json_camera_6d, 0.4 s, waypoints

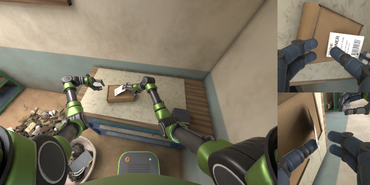R -118 -33 904, -94 2 35, -29 -58 -76, 15, tips 0 -17 145, 12 15 147, -12 15 146. L -309 -51 895, 58 27 77, 75 -56 -36, 19, tips 0 18 145, 12 -18 146, -12 -18 147. Base. Head 0 56. Camera 1739, 0 -56 -83
{"right": {"position": [-0.118, -0.033, 0.904], "rotation": [-0.190, 0.815, -0.548, -0.293, -0.580, -0.760], "gripper": 0.015, "thumb": [0.000, -0.017, 0.145], "index": [0.012, 0.015, 0.147], "middle": [-0.012, 0.015, 0.146]}, "left": {"position": [-0.309, -0.051, 0.895], "rotation": [-0.331, -0.784, 0.525, 0.746, -0.558, -0.364], "gripper": 0.019, "thumb": [0.000, 0.018, 0.145], "index": [0.012, -0.018, 0.146], "middle": [-0.012, -0.018, 0.147]}, "base": [0.000, 0.000, 0.000], "head": [0.000, 0.979]}

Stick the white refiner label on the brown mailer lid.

{"right": {"position": [-0.117, -0.032, 0.905], "rotation": [-0.189, 0.816, -0.546, -0.306, -0.577, -0.757], "gripper": 0.020, "thumb": [0.000, -0.022, 0.145], "index": [0.012, 0.016, 0.147], "middle": [-0.012, 0.016, 0.146]}, "left": {"position": [-0.309, -0.051, 0.895], "rotation": [-0.331, -0.784, 0.525, 0.746, -0.558, -0.364], "gripper": 0.019, "thumb": [0.000, 0.018, 0.145], "index": [0.012, -0.018, 0.146], "middle": [-0.012, -0.018, 0.146]}, "base": [0.000, 0.000, 0.000], "head": [0.002, 0.978]}
